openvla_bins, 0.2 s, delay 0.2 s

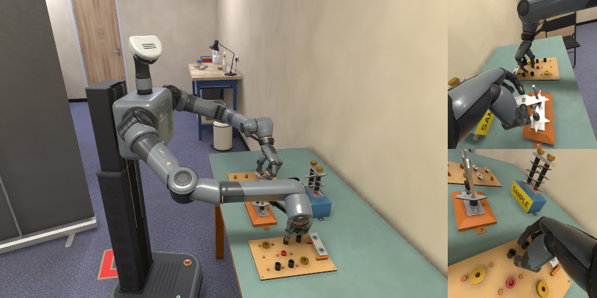R 243 308 1033, -21 84 51, 69 -24 68, 14, tips 16 25 123, 25 67 125, 6 44 75, -13 40 67. L 169 118 1187, -27 93 24, -62 -36 69, 11, tips 17 -27 108, 25 -64 110, 6 -45 64, -14 -43 57. Base. Camera 754, 0 -91 -40

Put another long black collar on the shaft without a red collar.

127 133 131 128 128 128 46 128 128 128 128 128 128 128 128 128 128 128 128 126 133 131 128 128 128 0 128 128 128 128 128 128 128 128 128 128 128 128 128 128 128
